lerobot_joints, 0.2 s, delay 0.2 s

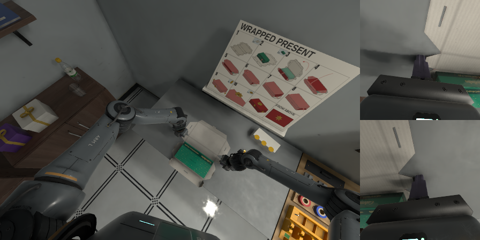R joints 52 50 -104 98 -44 -26 -31, 332 -253 13, 3 8 -100, -37 -93 -8, 0. L joints 66 9 -116 63 -50 -4 -56, 457 63 13, -3 -8 -100, -37 -93 9, 0. Torso joints 583. Base. Camera 216 13 891, 37 9 -92, 24 -97 0
{"right_j1.pos": 51.9, "right_j2.pos": 49.7, "right_j3.pos": -103.9, "right_j4.pos": 97.7, "right_j5.pos": -43.6, "right_j6.pos": -26.3, "right_j7.pos": -30.6, "right_grip.pos": 0, "left_j1.pos": 65.6, "left_j2.pos": 9.4, "left_j3.pos": -116.4, "left_j4.pos": 62.8, "left_j5.pos": -49.9, "left_j6.pos": -4.5, "left_j7.pos": -55.8, "left_grip.pos": 0, "t1.pos": 582.9, "forward.pos": 0.0, "left.pos": 0.0, "turn_left.pos": 0.0}

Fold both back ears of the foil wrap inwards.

{"right_j1.pos": 48.8, "right_j2.pos": 55.3, "right_j3.pos": -103.6, "right_j4.pos": 99.4, "right_j5.pos": -30.2, "right_j6.pos": -19.7, "right_j7.pos": -39.6, "right_grip.pos": 0, "left_j1.pos": 64.2, "left_j2.pos": 14.1, "left_j3.pos": -113.9, "left_j4.pos": 63.3, "left_j5.pos": -44.7, "left_j6.pos": 3.4, "left_j7.pos": -60.9, "left_grip.pos": 0, "t1.pos": 582.7, "forward.pos": 0.1, "left.pos": -0.2, "turn_left.pos": 0.0}
